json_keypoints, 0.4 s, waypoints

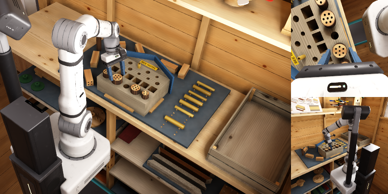R 380 44 1017, -6 -25 -97, -97 25 -1, 59. Base. Camera -523 -658 2049, 60 36 -71, 58 -81 9
{"arm": {"points": [387.3, 73.9, 1133.3, 418.5, 33.9, 1017.6, 342.0, 53.4, 1017.2]}, "base": [0.0, 0.0, 0.000]}

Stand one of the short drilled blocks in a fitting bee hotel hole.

{"arm": {"points": [380.6, 120.8, 1162.4, 406.3, 88.4, 1044.6, 342.6, 114.9, 1043.6]}, "base": [-0.2, 0.0, 0.000]}
